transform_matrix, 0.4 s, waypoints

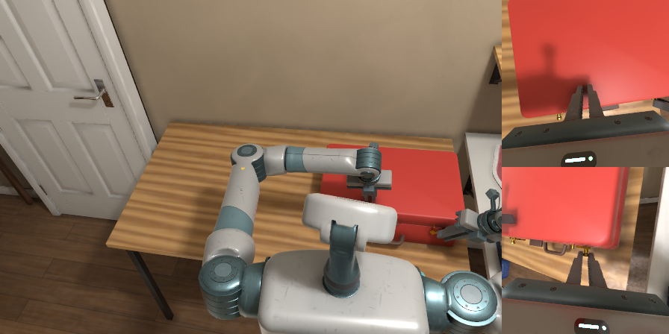R 481 -341 866, 31 45 -84, -8 -87 -49, 13. L 577 -112 931, 31 -12 -94, -8 -99 9, 12. Base. Camera -353 27 2050, 67 18 -72, 14 -98 -11
right matrix: 0.947 -0.079 0.311 0.481 -0.220 -0.867 0.448 -0.341 0.234 -0.493 -0.838 0.866; gripper: 0.013
left matrix: 0.946 -0.081 0.313 0.577 -0.047 -0.992 -0.115 -0.112 0.319 0.094 -0.943 0.931; gripper: 0.012
base: 0.000 0.000 0.000

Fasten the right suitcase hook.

right matrix: 0.951 -0.073 0.301 0.482 -0.180 -0.921 0.346 -0.332 0.252 -0.383 -0.889 0.873; gripper: 0.010
left matrix: 0.948 -0.081 0.307 0.578 -0.045 -0.992 -0.120 -0.112 0.314 0.100 -0.944 0.921
